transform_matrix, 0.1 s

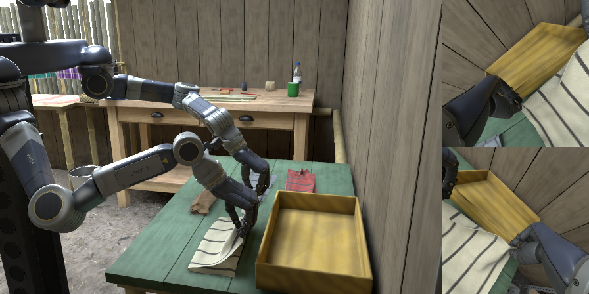R 646 -137 123, -1 6 -100, 98 20 0, 0, tips 17 43 124, 26 52 126, 3 46 125, -13 47 122, -28 49 110. L 637 89 105, 0 -5 -100, -100 8 0, 0, tips 15 -39 125, 22 -53 126, 4 -50 125, -12 -47 122, -28 -49 110. Base. Camera 816 -923 580, -25 92 -30, 97 26 -2
right matrix: -0.202 0.979 -0.010 0.646 0.978 0.203 0.058 -0.137 0.058 0.002 -0.998 0.123; gripper: 0.000; thumb: 0.017 0.043 0.124; index: 0.026 0.052 0.126; middle: 0.003 0.046 0.125; ring: -0.013 0.047 0.122; little: -0.028 0.049 0.110
left matrix: -0.085 -0.996 -0.003 0.637 -0.995 0.085 -0.048 0.089 0.048 -0.001 -0.999 0.105; gripper: 0.000; thumb: 0.015 -0.039 0.125; index: 0.022 -0.053 0.126; middle: 0.004 -0.050 0.125; ring: -0.012 -0.047 0.122; little: -0.028 -0.049 0.110
base: 0.000 0.000 0.000

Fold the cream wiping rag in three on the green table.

right matrix: -0.202 0.979 -0.009 0.654 0.978 0.202 0.057 -0.136 0.058 0.003 -0.998 0.131; thumb: 0.018 0.068 0.112; index: 0.019 0.034 0.118; middle: 0.005 0.039 0.121
left matrix: -0.085 -0.996 -0.003 0.643 -0.995 0.085 -0.048 0.089 0.048 -0.001 -0.999 0.110; thumb: 0.018 -0.066 0.113; index: 0.019 -0.036 0.119; middle: 0.005 -0.044 0.122; ring: -0.012 -0.046 0.122; little: -0.028 -0.050 0.109
